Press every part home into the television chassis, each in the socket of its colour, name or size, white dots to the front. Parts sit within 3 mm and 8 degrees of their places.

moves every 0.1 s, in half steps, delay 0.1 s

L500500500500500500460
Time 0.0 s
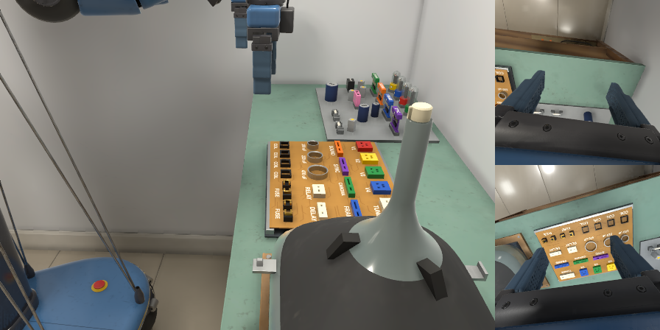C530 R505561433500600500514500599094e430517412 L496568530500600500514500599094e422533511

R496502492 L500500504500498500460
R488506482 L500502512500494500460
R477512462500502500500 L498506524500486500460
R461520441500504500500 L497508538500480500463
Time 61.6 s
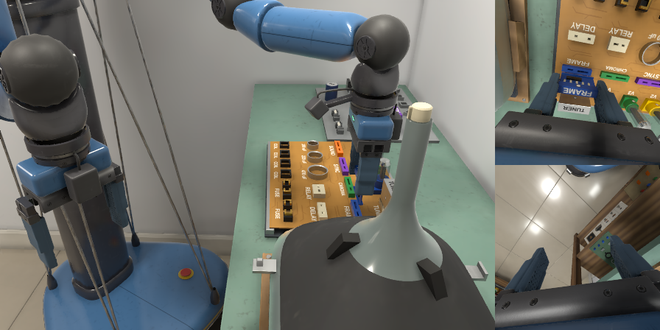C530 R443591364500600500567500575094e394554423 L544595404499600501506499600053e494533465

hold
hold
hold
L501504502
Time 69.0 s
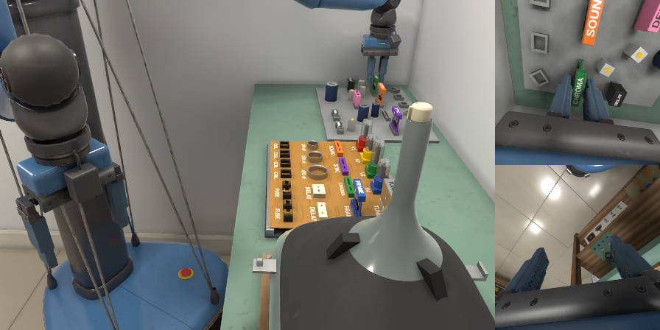C530 R443591364500600500567500575094e394554423 L592605555500600500400500507014e518526531

L499498498
L499488498
L499474498
L498452492
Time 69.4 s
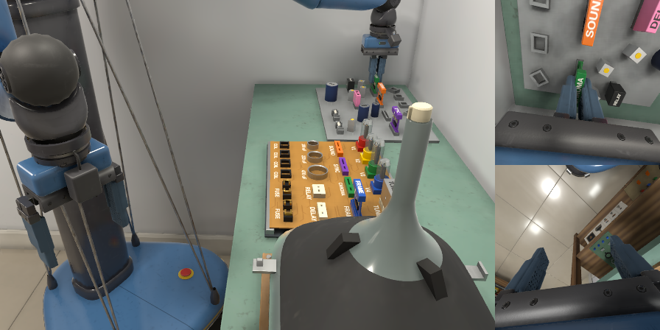C530 R443591364500600500567500575094e394554423 L592604555500600500400500507010e518527530

L496436478
L487432449
L480436423
L476448405
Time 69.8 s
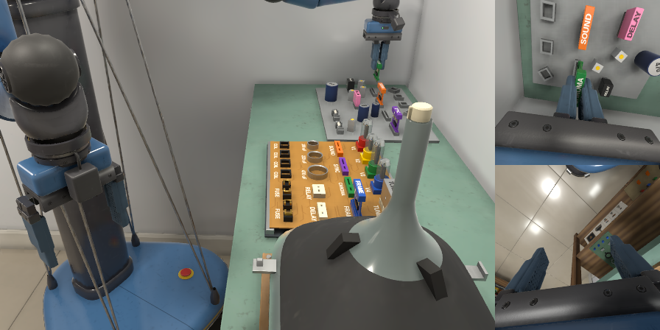C530 R443591364500600500567500575094e394554423 L590591550501600501400500507010e513532527

L474462395
L472476392498500501500
L472484392
L470490391
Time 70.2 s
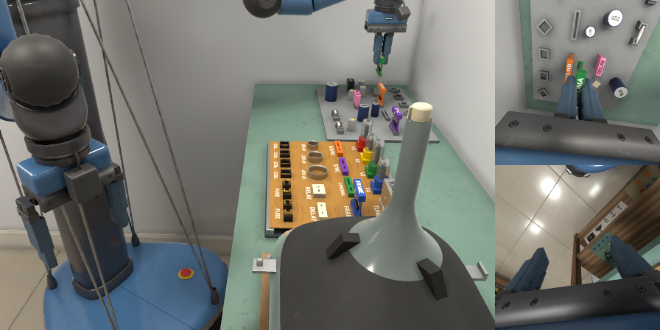C530 R443591364500600500567500575094e394554423 L585582528501600501400501507010e507538517

L468494392
L468496392
L468496392
L464498393
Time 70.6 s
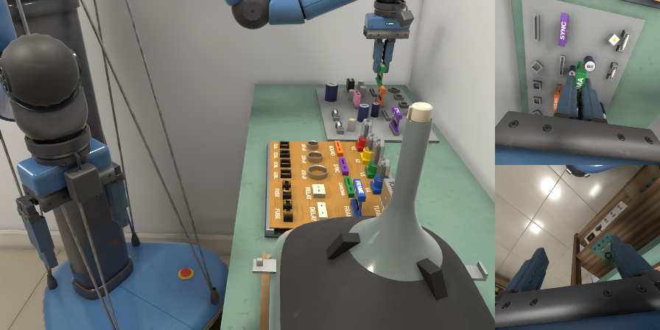C530 R443591364500600500567500575094e394554423 L578581504501600501400500507010e501542508

L465496395
L463496396
L461496397
L459496396
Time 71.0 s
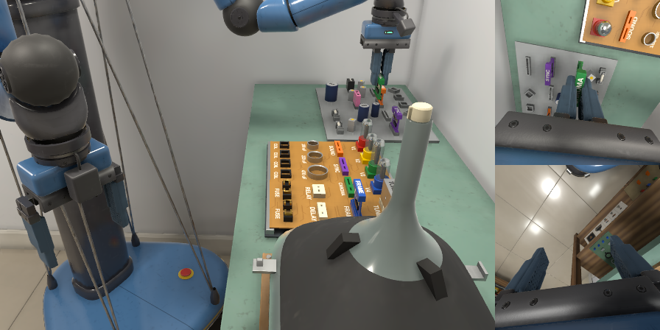C530 R443591364500600500567500575094e394554423 L570580480500600501400500507010e496544500

L457498397
L457500397
L457502397
L455508397498498501500
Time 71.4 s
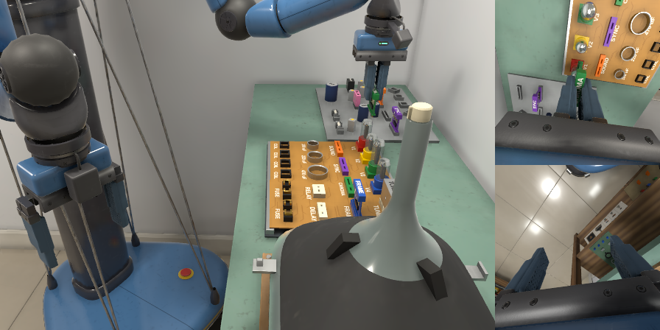C530 R443591364500600500567500575094e394554423 L561580457500600501400500507010e492544492

L454516400
L456528404
L458540409
L467556429
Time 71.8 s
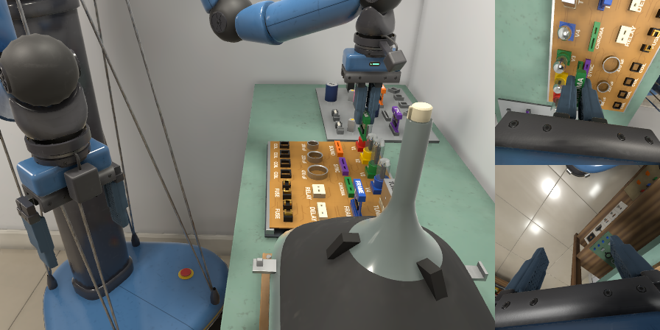C530 R443591364500600500567500575094e394554423 L551584435500600501400500506010e490543483

L477566451
L488558475
L497538493
L501518502
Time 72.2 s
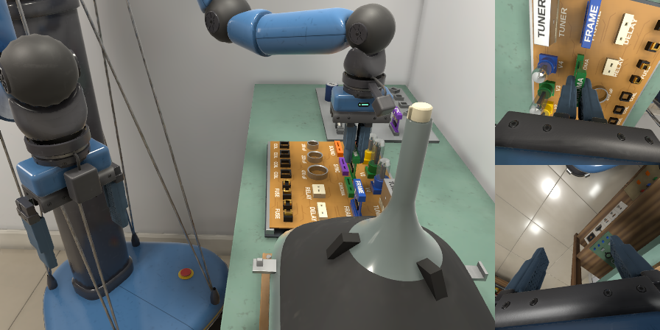C530 R443591364500600500567500575094e394554423 L545596423500600501400500506010e488542479

hold
hold
hold
L498502501
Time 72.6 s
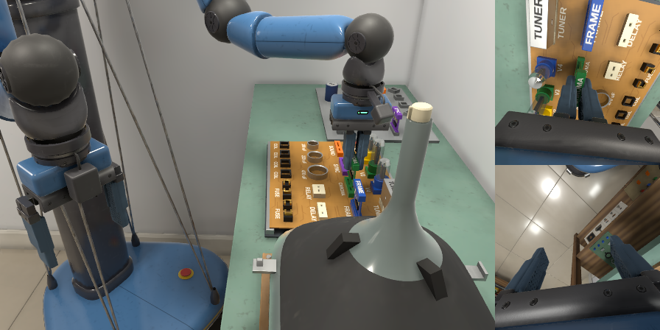C530 R443591364500600500567500575094e394554423 L546599423500600500400500506010e488542479

L498506501
L498510501
L498512501
L498516501
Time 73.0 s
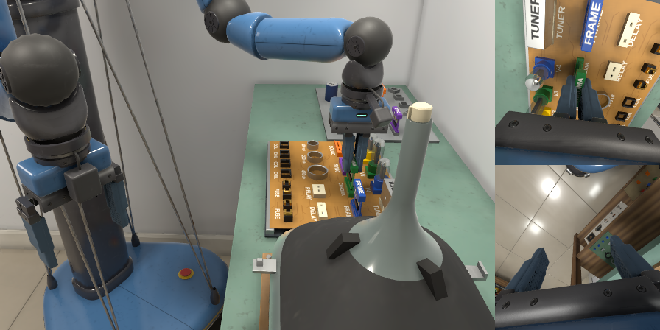C530 R443591364500600500567500575094e394554423 L545600424500600500400500506010e488542479

L497524503
L495534504
L495542504
L494536505
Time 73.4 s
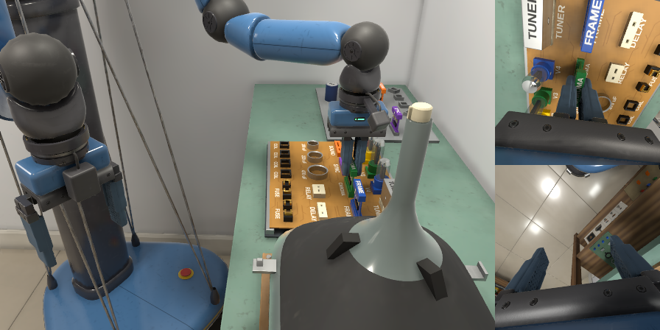C530 R442591364500600500567500575094e394554424 L545602424501600500400501506010e488543480

hold
hold
L495524504
L496512502502500504500
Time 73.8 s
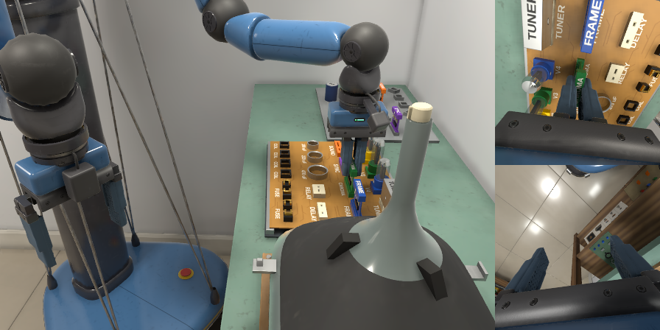C530 R442591364500600500567500575094e394554424 L545602424502600500400502506010e488542479

L498504501
L498498501
hold
hold
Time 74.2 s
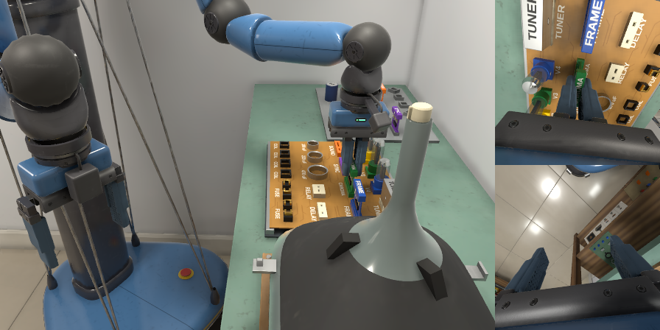C530 R443591364500600500567500575094e394554423 L545602424500600500400500506010e488543479

L498498501500500500511
hold
hold
hold
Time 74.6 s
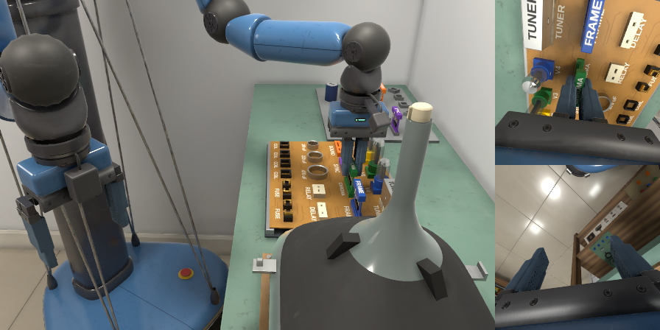C530 R443591364500600500567500575094e394554423 L545602424500600500400500506019e488543480

L500496500
L500486500
L501474502
L505460506
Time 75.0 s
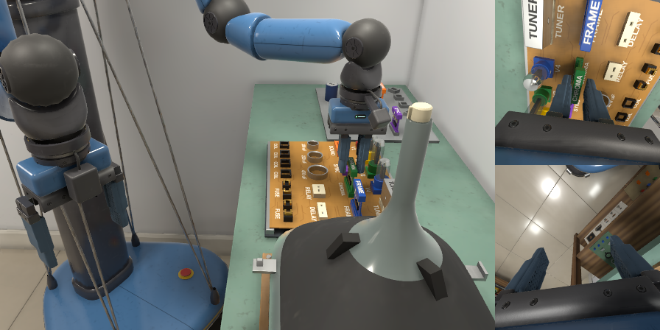C530 R443591364500600500567500575094e394554423 L545600424500600500400500506021e488543479

L511450519501500502503
L527454545
L542466569
L551478582500502500500
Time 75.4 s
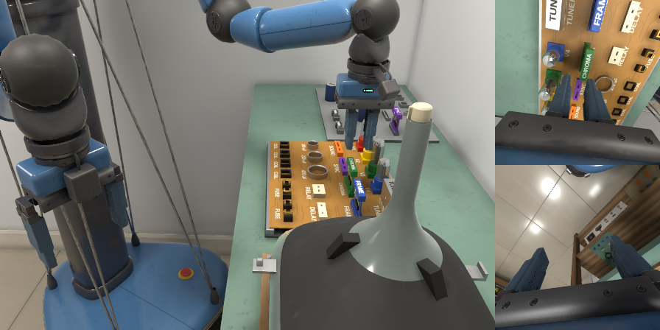C530 R443591364500600501567500575094e394554423 L549590431500600500400500506024e489543481

L555488587
L556496589
L554500590502500499500
L554502590
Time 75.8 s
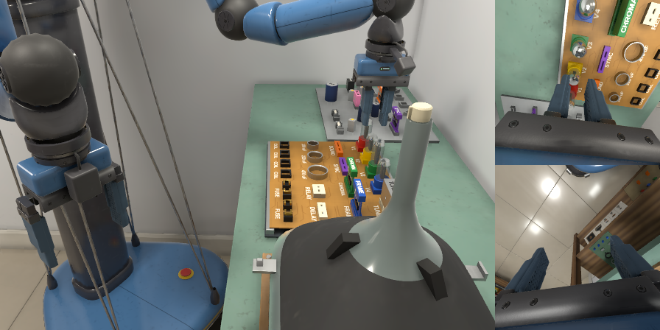C530 R443591364500600500567500575094e394554423 L562588450500600500400500507024e493543488

L556504589
L556506589
L555508587
L553514588
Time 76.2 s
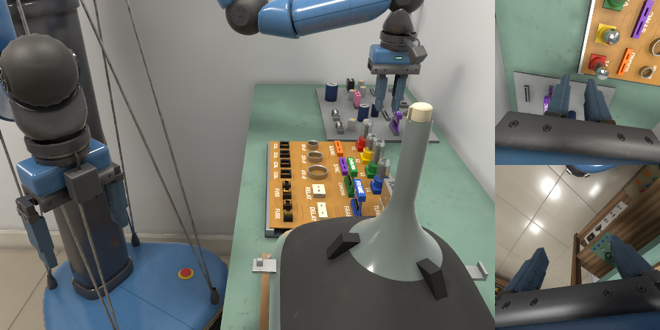C530 R443591364500600500567500575094e394554423 L572589467500600500400500507024e498542494

L553518586
L547524578
L540530563
L525530539
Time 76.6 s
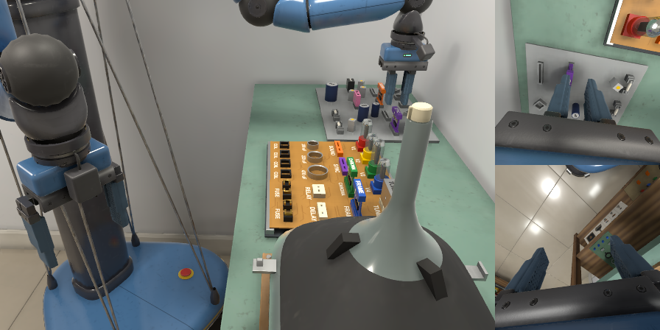C530 R443591364500600500567500575094e394554423 L585594487500600500400500507024e506539501

L513524518
L503514505
hold
hold
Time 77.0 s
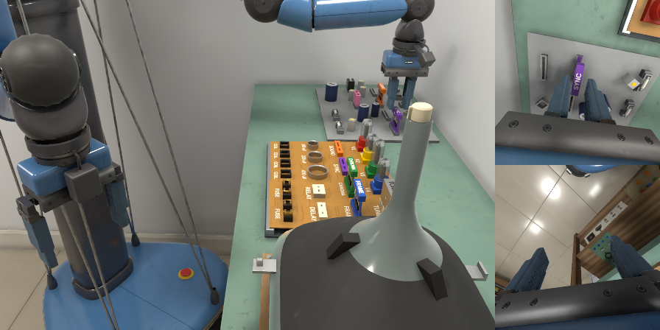C530 R443591364500600500567500575094e394554423 L587598491500600500400500507024e508537503

hold
L502512499
L502524499
L502528499
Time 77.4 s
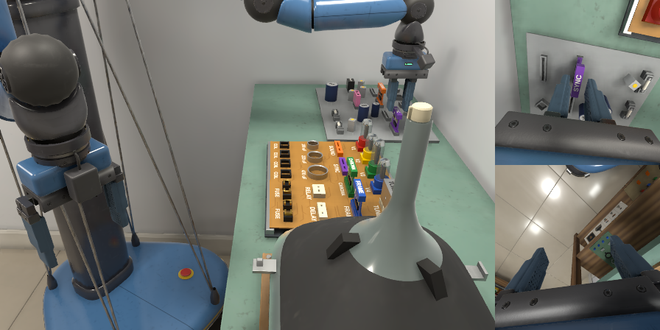C530 R443591364500600500567500575094e394554423 L587600491500600500400500507024e508537502

L500526500
L500516500
hold
hold
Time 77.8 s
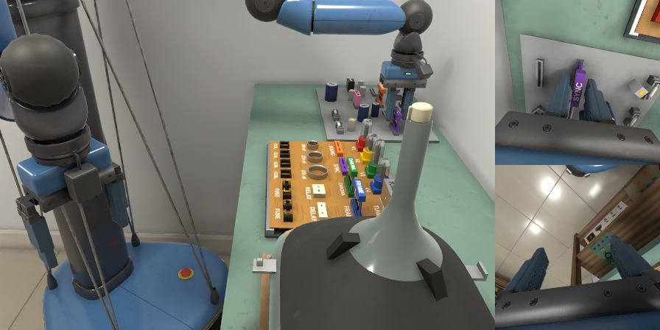C530 R443591364500600500567500575094e394554423 L588605491500600500400500507024e509537502

L500498500500500500475
hold
hold
hold
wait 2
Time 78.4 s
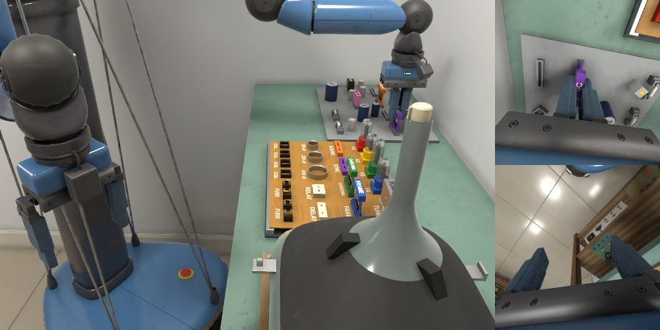C530 R443591364500600500567500575094e394554423 L588605491500600501400500507010e509537502

hold
L500490500
L500476500
L497458497
L492442488
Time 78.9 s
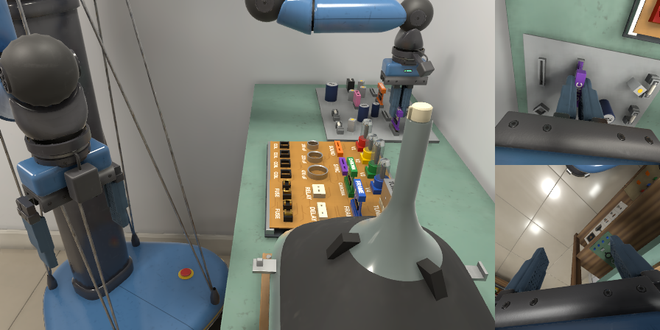C530 R443591364500600500567500575094e394554423 L588603491500600500400500507010e509537502

L481430469
L470428450
L460440432
L455456422
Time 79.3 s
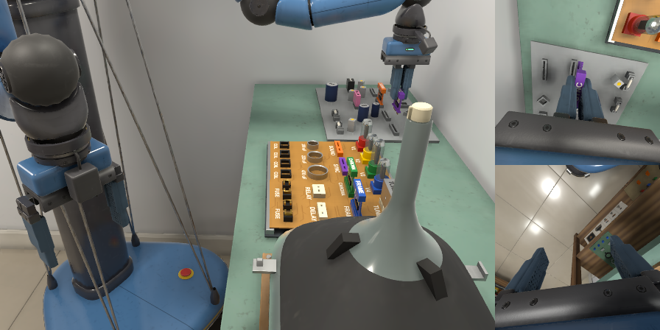C530 R443591364500600500567500575094e394554423 L584588485500600500400500507010e506539500

L446470417
L440480417498500501500
L435488420
L430494424
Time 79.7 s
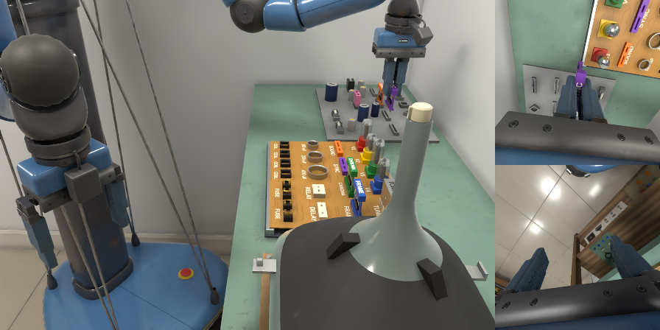C530 R443591364500600500567500575094e394554423 L573580467500600500400500507010e500541494

L425498429
L423508434
L429530440
L441550452
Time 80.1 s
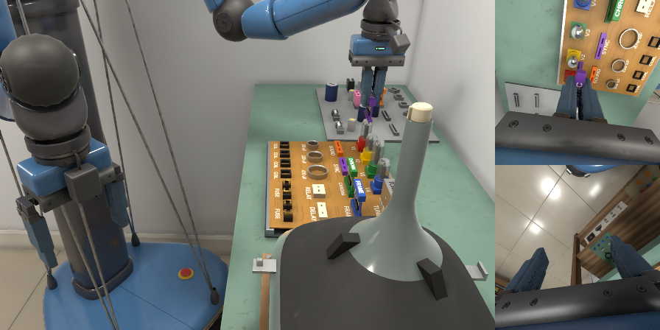C530 R443591364500600500567500575094e394554423 L556580451500600500400500507010e490545490

L459566468
L477570484
L490556493
L497536499
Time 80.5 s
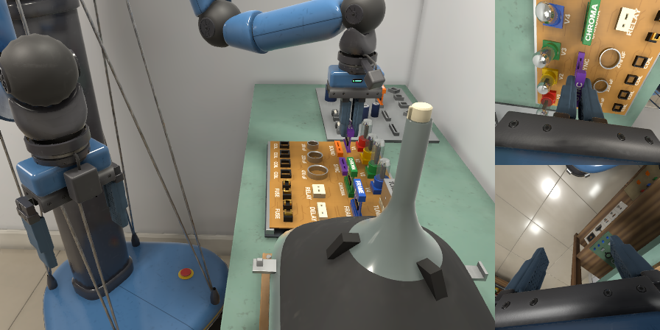C530 R443591364500600500567500575094e394554423 L547594443500600500400500507010e483547490

L500514500
L500502500
hold
hold
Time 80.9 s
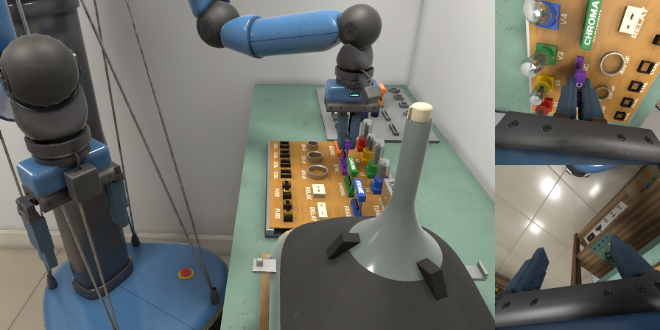C530 R443591364500600500567500575094e394554423 L546599443500600500400500507010e483548491

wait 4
L500502500500498500500
L500506500
L500510500
L498512501
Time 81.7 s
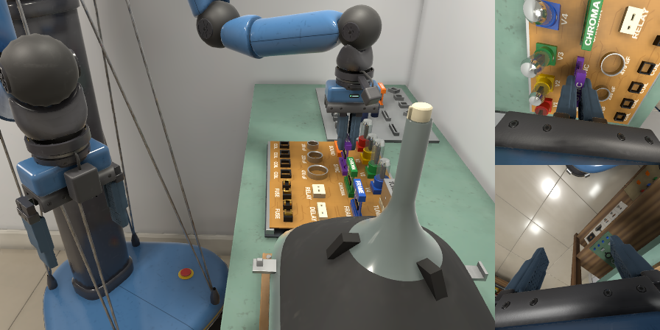C530 R443591364500600500567500575094e394554423 L546599443500600500400500506010e483548491

L498516501
L497522503
L497532503
L495540504
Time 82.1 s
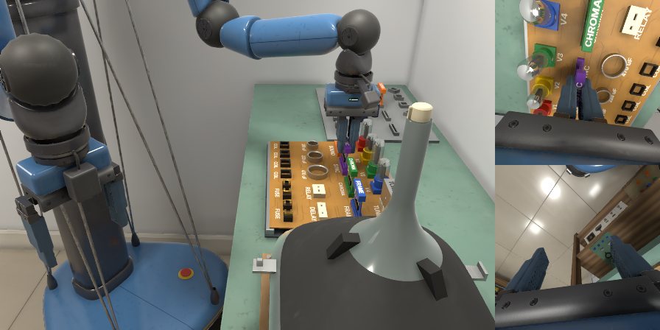C530 R442591364500600500567500575094e394554423 L546601443501600500400501506010e482548491

L495534504
hold
hold
L497522503
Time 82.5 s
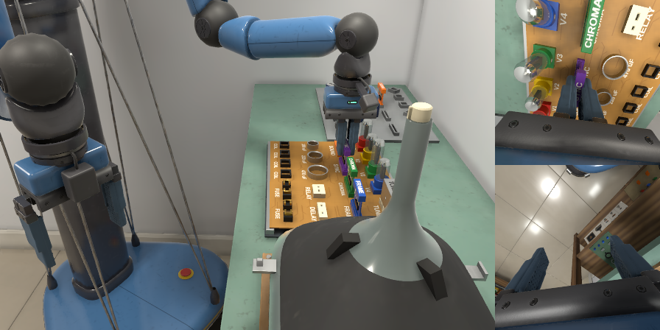C530 R442591364500600500567499575094e394554424 L546602443501600500400501506010e482548491

L498508501
L498502501
L498496501
hold
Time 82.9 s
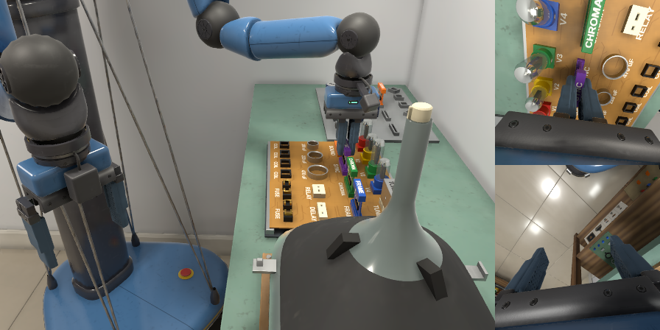C530 R443591364500600500567500575094e394554423 L546602443500600500400500506010e482548491

hold
L498494501500500500511
hold
hold
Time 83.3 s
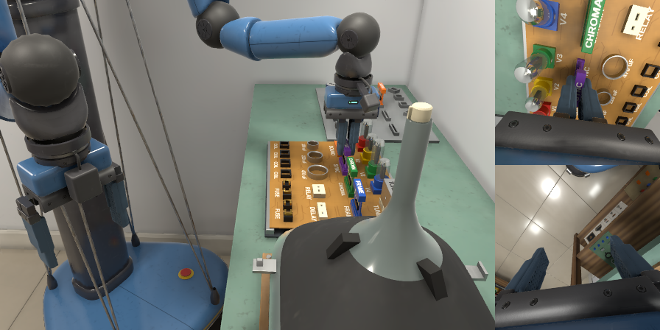C530 R443591364500600500567500575094e394554423 L546602443500600500400500506010e482548491

hold
hold
L498498501
L500500500
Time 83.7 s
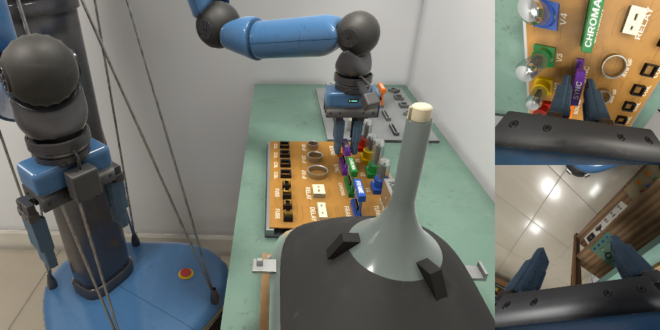C530 R443591364500600500567500575094e394554423 L546601443500600500400500506021e482548491

L502490499
L501476502
L504462509
L509452520
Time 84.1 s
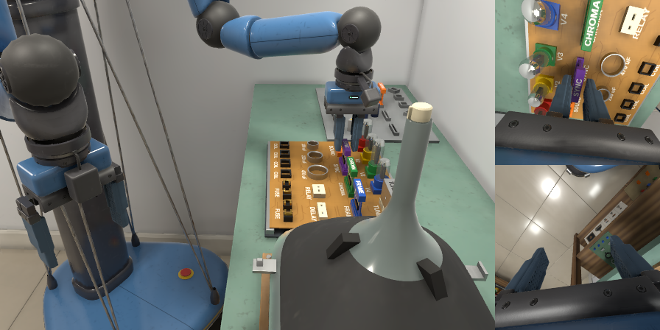C530 R443591364500600500567500575094e394554423 L546599443500600500400500506021e482548491

L520456544
L533466571501500502503
L542478586
L544486592
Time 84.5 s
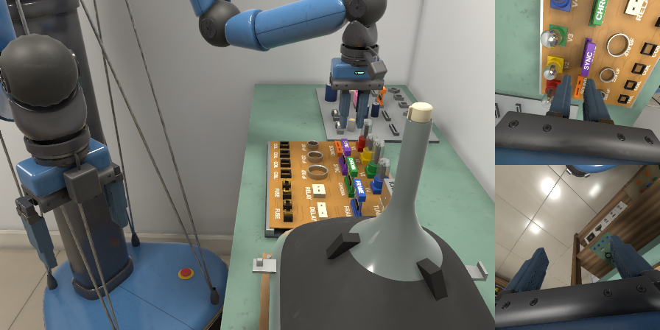C530 R443591364500600501567500575094e394554423 L551590452500600500400500506021e484548493

L544492592
L544496592
L544498592
L544500592
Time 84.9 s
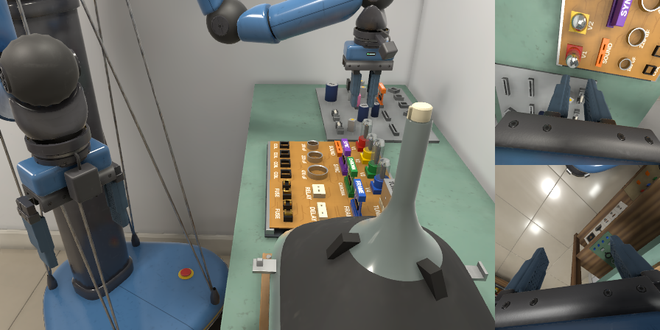C530 R443591364500600500567500575094e394554423 L561588473499600500400499506024e488547499

L545502594
L545504594501502497500
L545504594
L543506593
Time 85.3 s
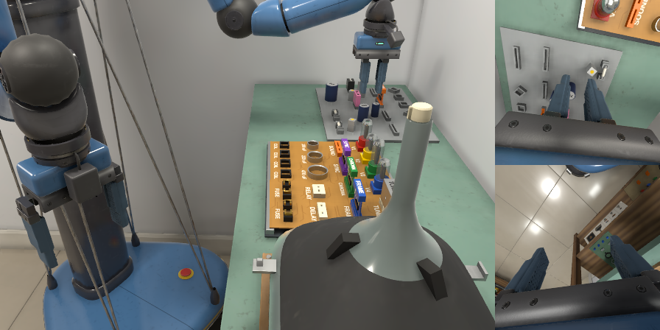C530 R443591364500600500567500575094e394554423 L571588493500600500400500507024e493546505

L544506592
L544510592
L544514592
L544518590
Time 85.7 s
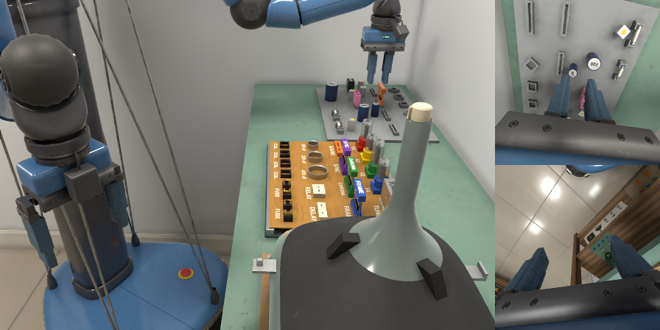C530 R443591364500600500567500575094e394554423 L579589511500600500400500507024e501542511

L539522579
L532526565
L519526542
L509522520
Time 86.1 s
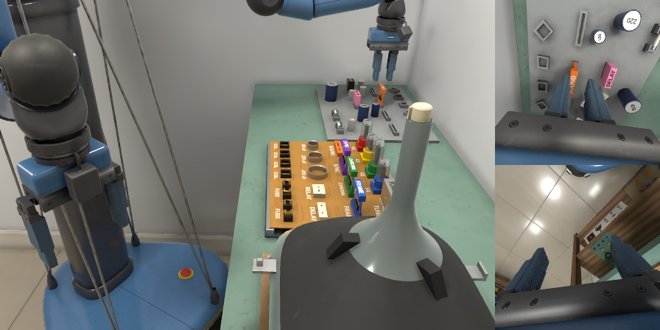C530 R443591364500600500567500575094e394554423 L589595531500600500400500507024e510536519

L503512505
hold
hold
hold
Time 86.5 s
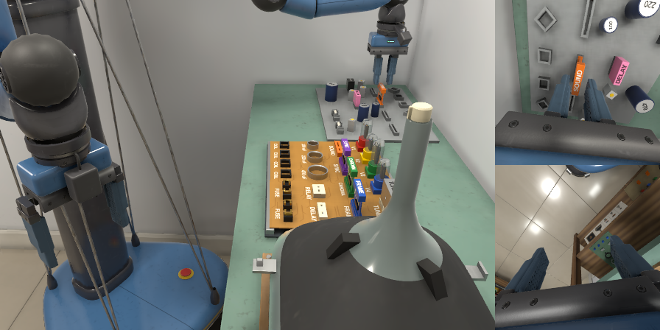C530 R443591364500600500567500575094e394554423 L590598534500600500400500507024e511535520

L500512500
L502524499
L502530499
L500528500
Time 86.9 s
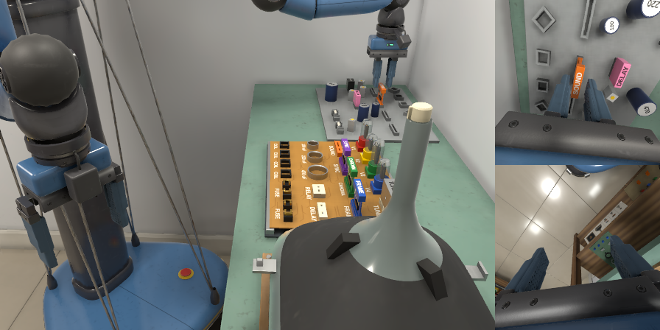C530 R443591364500600500567500575094e394554423 L590601534500600500400500507024e512534520

L500516500
L500504500
hold
L497500499500500500475
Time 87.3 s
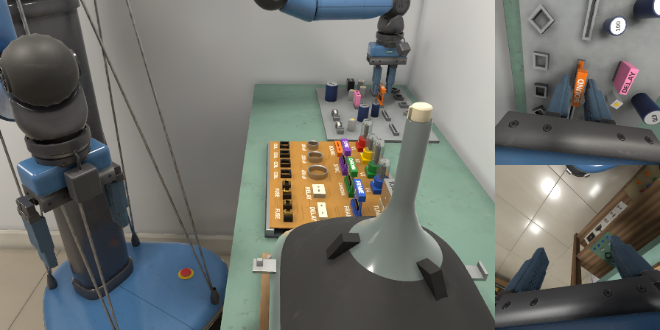C530 R443591364500600500567500575094e394554423 L591605534500600500400500507024e512534520

hold
L500498500
hold
hold
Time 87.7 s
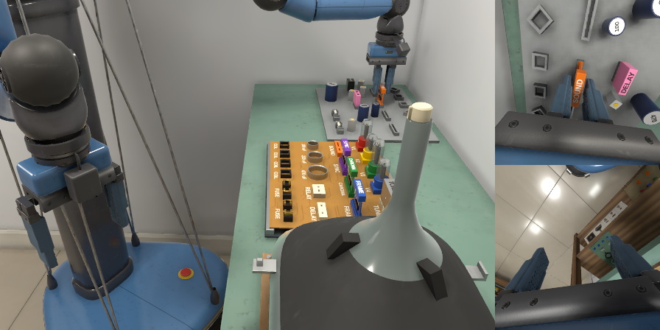C530 R443591364500600500567500575094e394554423 L590605534500600500400500507013e512534520

hold
hold
L500490500
L499476498
L492462486
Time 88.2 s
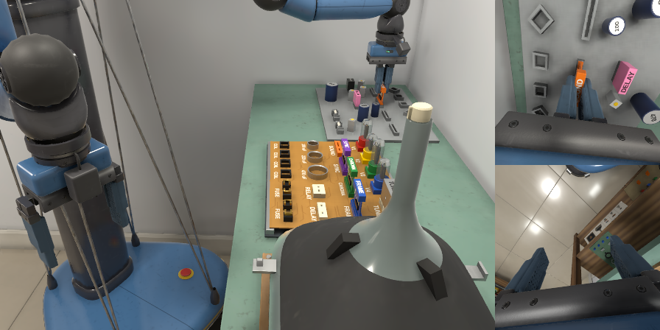C530 R443591364500600500567500575094e394554423 L590604534500600500400500507010e512534520

L481456469
L466458445
L452466425
L447478414
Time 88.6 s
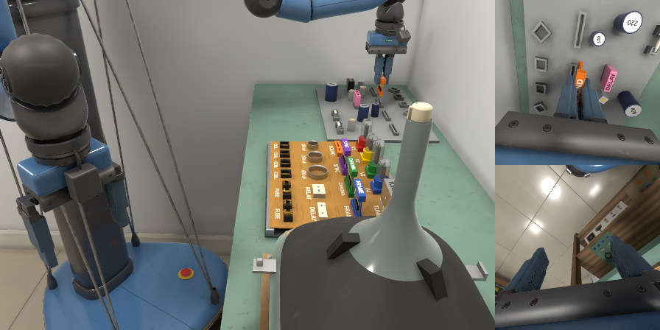C530 R443591364500600500567500575094e394554423 L586595527501600500400501507010e507538517

L447486408499500503500
L445492409
L445496409
L445498409
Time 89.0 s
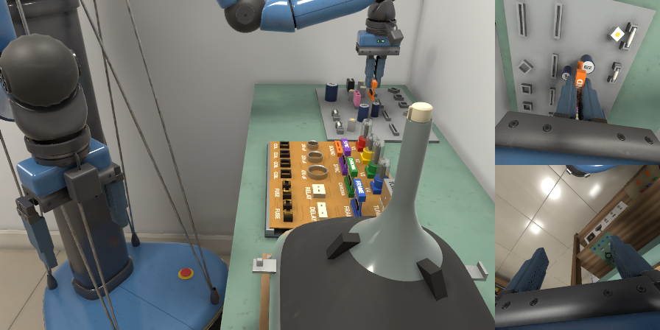C530 R443591364500600500567500575094e394554423 L576591510500600500400500507010e496545509

L445498409
L445500409
L448504410
L448508410
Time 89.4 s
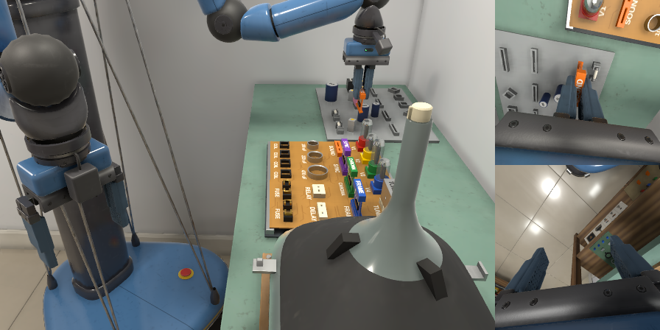C530 R443591364500600500567500575094e394554423 L562591487500600501400500507010e486549504

L447510412
L453516421
L460522432
L475526459
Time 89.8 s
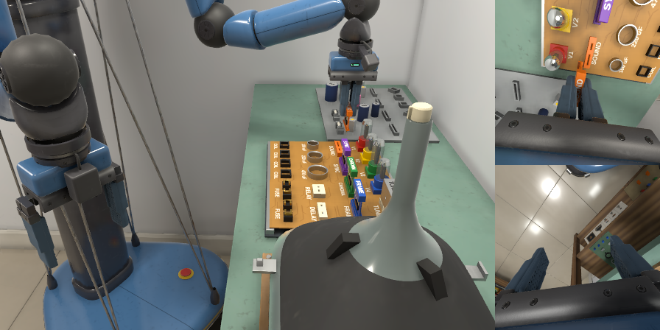C530 R443591364500600500567500575094e394554423 L552593470500600501400500507010e479550500

L487524482
L497514495
hold
hold
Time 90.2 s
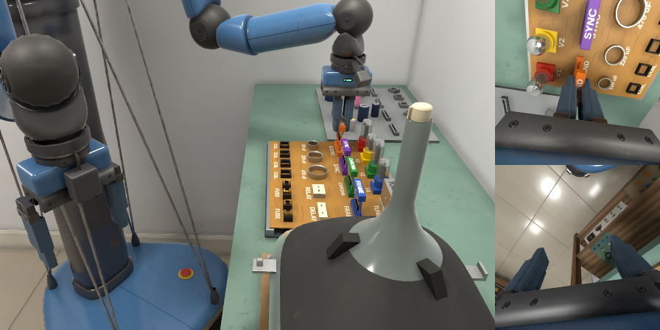C530 R443591364500600500567500575094e394554423 L547598462500600500400500507010e478551499

hold
L500504500500498500500
L498508501
L499510503
